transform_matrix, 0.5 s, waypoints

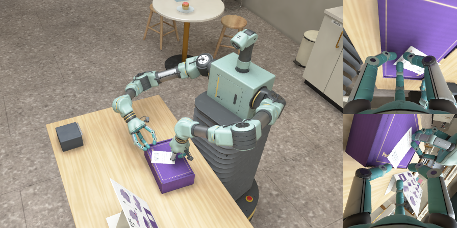R 522 -106 925, -4 83 -55, 25 54 80, 43, tips 0 -30 147, 26 15 147, -26 15 146. L 442 8 894, -3 -20 -98, 93 35 -10, 18, tips 0 17 146, 15 -8 147, -14 -8 147. Base. Camera 1201 770 2127, -51 -54 -67, -75 66 4
right matrix: -0.968 0.246 -0.045 0.522 0.100 0.544 0.833 -0.106 0.229 0.803 -0.551 0.925; gripper: 0.043; thumb: 0.000 -0.030 0.147; index: 0.026 0.015 0.147; middle: -0.026 0.015 0.146
left matrix: -0.360 0.932 -0.032 0.442 0.916 0.347 -0.203 0.008 -0.178 -0.102 -0.979 0.894; gripper: 0.018; thumb: 0.000 0.017 0.146; index: 0.015 -0.008 0.147; middle: -0.014 -0.008 0.147
base: 0.000 0.000 0.000

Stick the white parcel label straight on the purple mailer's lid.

right matrix: -0.988 -0.062 -0.143 0.547 -0.149 0.640 0.754 -0.089 0.045 0.766 -0.642 0.924; gripper: 0.044; index: 0.027 0.015 0.147
left matrix: -0.360 0.932 -0.032 0.443 0.916 0.347 -0.204 0.008 -0.179 -0.103 -0.979 0.893; gripper: 0.019; thumb: 0.000 0.018 0.147; index: 0.015 -0.009 0.146; middle: -0.015 -0.008 0.147
base: 0.000 0.000 -0.001
